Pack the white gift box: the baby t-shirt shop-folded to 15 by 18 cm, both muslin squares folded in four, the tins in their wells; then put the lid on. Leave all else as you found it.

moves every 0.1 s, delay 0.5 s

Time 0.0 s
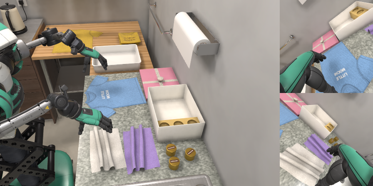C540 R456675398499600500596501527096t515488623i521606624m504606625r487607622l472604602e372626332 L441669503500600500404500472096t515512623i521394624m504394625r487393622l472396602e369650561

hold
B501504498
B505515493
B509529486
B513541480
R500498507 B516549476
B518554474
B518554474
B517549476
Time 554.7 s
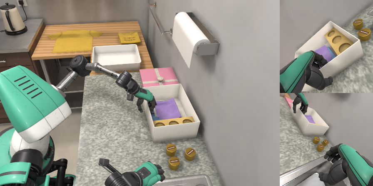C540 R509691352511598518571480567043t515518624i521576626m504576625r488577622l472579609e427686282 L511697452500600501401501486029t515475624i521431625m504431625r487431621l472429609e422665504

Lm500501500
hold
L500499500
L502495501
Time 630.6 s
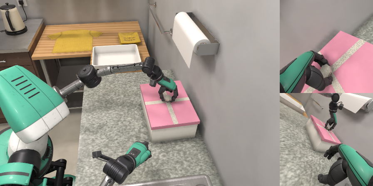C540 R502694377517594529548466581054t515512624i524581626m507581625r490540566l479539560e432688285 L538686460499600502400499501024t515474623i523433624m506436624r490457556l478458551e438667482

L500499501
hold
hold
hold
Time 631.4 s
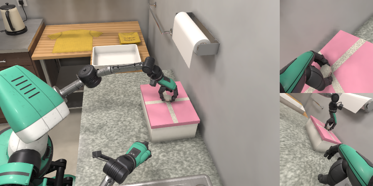C540 R502694378517594529548466581054t515512624i524581626m507581625r490540566l479539560e432688285 L538686461499600502400499501024t515474623i523434624m506436625r490457556l478458551e438667482

L500502499
L499501499
hold
L499500500
hold
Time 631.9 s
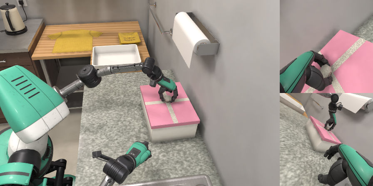C540 R502694378517594529548466581054t515512624i524581626m507581625r490540566l479539560e432688285 L538687461499600502400499501024t515474623i524434624m506436625r490457556l478458551e438668483

hold
L500500500
L500501500
L499502500
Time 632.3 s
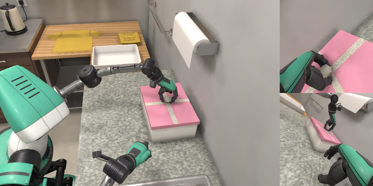C540 R502694378517594529548466581054t515512624i524581626m507581625r490540566l479539560e432688285 L538688461499600502400499501024t514474623i524434624m506436625r490457556l478458551e438668483

L499502500
L499502500
L499502500
hold
hold
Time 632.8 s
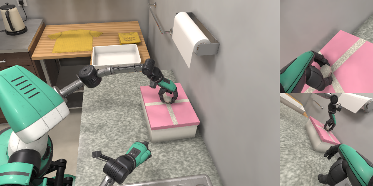C540 R502694378517594529548466581054t515512624i524581626m507581625r490540566l479539560e432688285 L538689461499600502400499501024t514474623i524434624m506436625r490457556l478458551e438668483

L500503500
hold
L499504500
L499505500
hold
L500505500
hold
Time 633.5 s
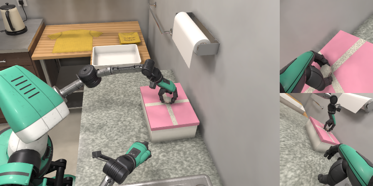C540 R502694378517594529548466581054t515512624i524581626m507581625r490540566l479539560e432688285 L538689461499600502400499501024t514474623i524434624m506436625r490457556l478458551e438669484

hold
L500503500
L500501500
L500500500
L499499500
L499498500
hold
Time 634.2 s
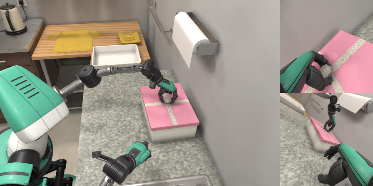C540 R502694378517594529548466581054t515512624i524581626m507581625r490540566l479539560e432688285 L538689461500600502400500501024t514474623i523434624m506436625r490457556l478458551e438669484

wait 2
Lt501488497i499507498m500505498
L500500500t499500500i500501500m500501500
Lt500501500i500499500m500499500
Lt500501500i500498500m500498500
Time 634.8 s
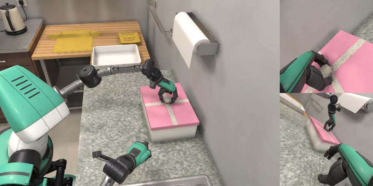C540 R502693378517594529548466581054t515512624i524581626m507581625r490540566l479539560e432688285 L538689461499600502400499501024t514474623i524434624m506436625r490457556l478458551e438669484

Lt500501500i500498500m500497500
Lt500502500i500497500m500497500
Lt500508500i500490501m500487500r500502503l501502502
Lt501513501i500481501m500479500r500501503l500501503
Lt501515501i500476500m501476500r500502506l501502506
